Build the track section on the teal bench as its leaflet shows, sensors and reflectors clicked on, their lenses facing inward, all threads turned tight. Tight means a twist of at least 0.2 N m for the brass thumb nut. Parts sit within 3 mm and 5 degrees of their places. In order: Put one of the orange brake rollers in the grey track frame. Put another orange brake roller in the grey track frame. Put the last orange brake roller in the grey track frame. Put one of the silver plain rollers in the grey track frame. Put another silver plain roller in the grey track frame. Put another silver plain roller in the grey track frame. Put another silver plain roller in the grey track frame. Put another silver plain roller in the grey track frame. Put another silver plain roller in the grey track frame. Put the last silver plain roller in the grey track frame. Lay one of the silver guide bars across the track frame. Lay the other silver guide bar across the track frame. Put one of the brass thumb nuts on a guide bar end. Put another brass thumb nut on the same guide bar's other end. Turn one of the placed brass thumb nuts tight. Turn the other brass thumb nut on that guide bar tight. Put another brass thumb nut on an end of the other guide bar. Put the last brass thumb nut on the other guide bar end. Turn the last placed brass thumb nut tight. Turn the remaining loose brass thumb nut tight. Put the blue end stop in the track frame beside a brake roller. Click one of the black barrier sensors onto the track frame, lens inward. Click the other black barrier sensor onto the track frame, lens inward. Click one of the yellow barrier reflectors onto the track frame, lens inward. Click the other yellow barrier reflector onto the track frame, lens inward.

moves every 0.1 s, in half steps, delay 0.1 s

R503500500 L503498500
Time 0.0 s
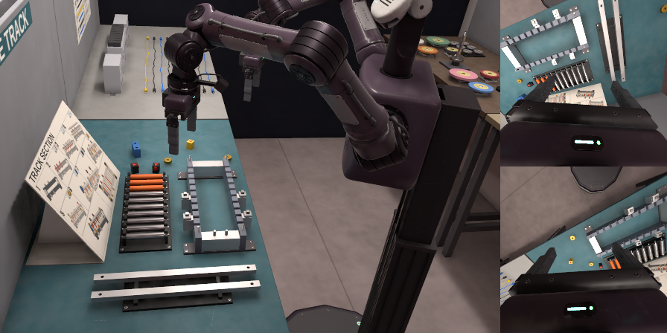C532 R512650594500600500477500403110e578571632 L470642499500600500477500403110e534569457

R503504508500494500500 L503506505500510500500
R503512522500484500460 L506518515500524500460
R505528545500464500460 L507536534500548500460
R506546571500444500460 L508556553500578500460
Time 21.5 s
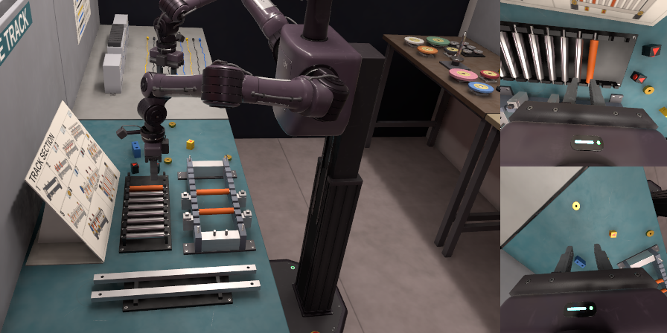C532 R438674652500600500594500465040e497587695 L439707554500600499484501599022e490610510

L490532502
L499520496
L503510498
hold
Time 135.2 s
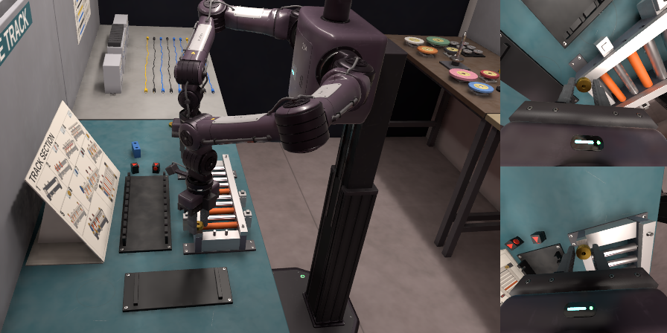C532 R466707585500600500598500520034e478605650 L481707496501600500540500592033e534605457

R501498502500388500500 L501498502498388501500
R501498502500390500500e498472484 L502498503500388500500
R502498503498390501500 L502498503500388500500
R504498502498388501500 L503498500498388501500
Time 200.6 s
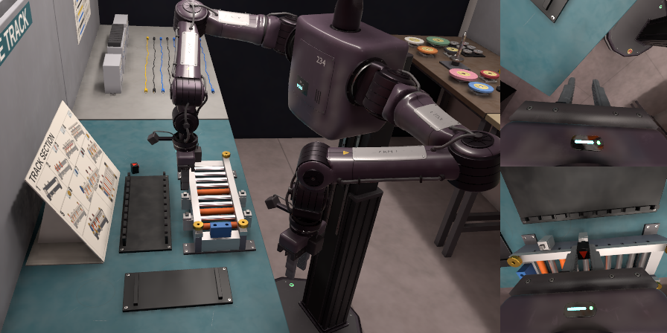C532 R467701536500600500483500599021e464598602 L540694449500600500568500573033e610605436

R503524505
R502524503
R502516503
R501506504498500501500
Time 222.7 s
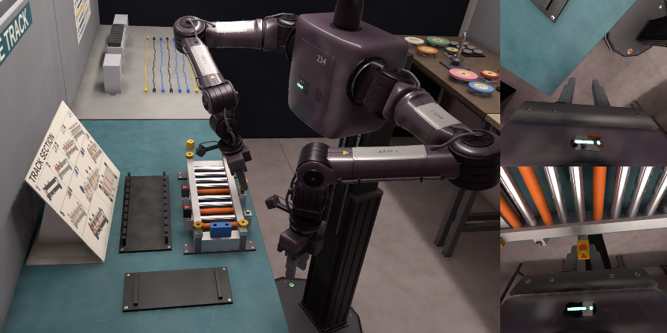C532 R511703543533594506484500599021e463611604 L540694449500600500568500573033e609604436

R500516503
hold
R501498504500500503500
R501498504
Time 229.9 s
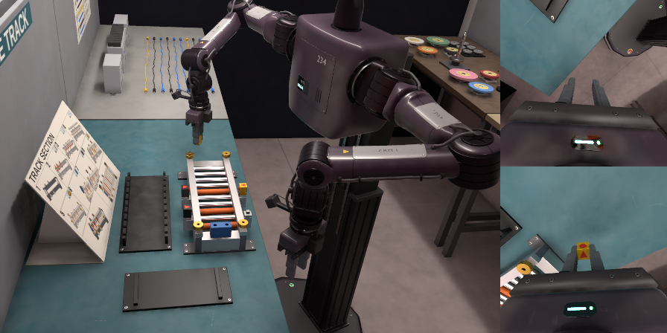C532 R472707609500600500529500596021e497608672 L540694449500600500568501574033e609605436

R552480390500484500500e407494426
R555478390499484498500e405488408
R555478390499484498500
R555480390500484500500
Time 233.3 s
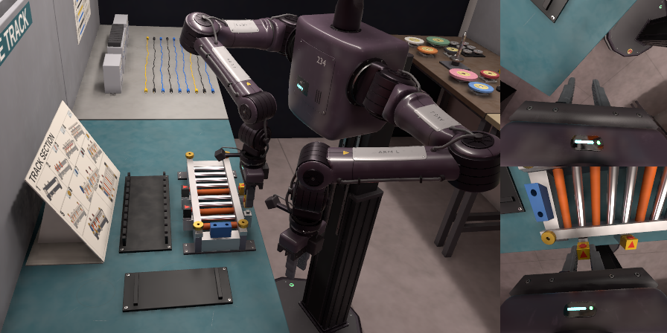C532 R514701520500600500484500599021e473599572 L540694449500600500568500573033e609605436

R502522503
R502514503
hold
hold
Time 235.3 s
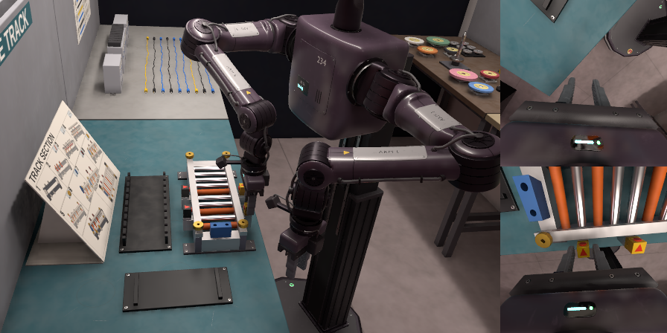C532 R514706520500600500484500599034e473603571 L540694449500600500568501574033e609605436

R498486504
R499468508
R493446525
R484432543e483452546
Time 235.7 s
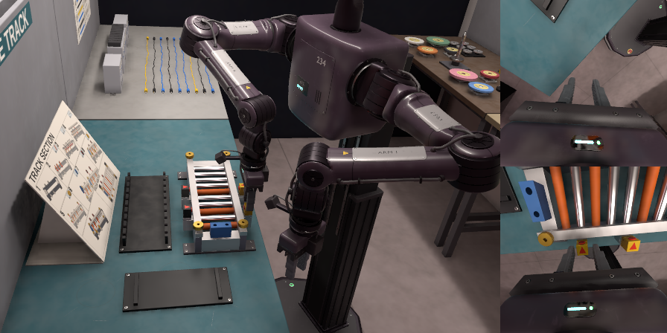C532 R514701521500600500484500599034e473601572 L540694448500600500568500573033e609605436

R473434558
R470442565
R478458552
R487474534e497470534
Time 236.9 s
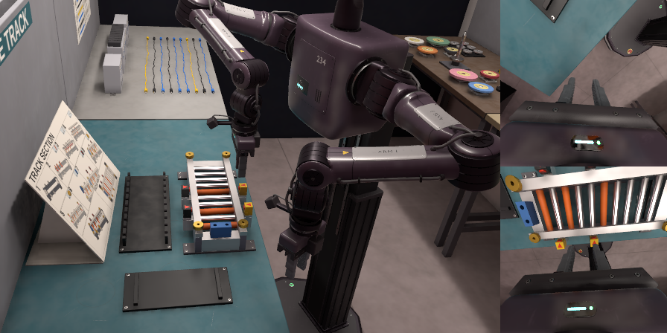C532 R507685536500600500484500599034e468587591 L540694449500600500568500573033e609604436

hold
hold
hold
hold
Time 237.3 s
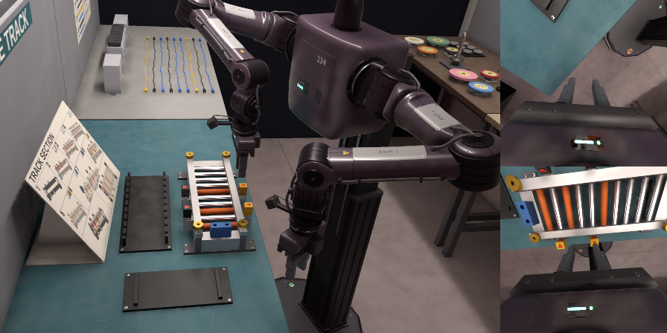C532 R507685535500600500484500599034e468587591 L540694448500600500568500574033e609604436

hold
hold
hold
hold
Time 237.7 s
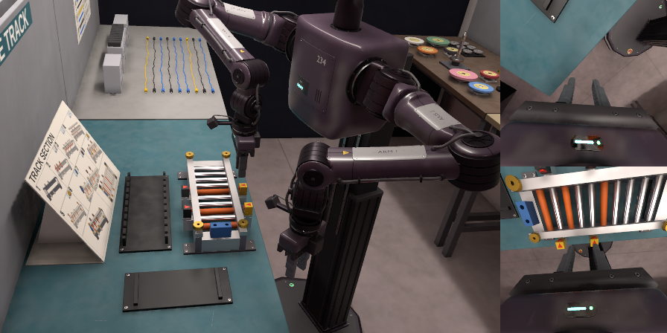C532 R507685535500600500484500599034e468587591 L540694449500600500568500573033e609604436

done
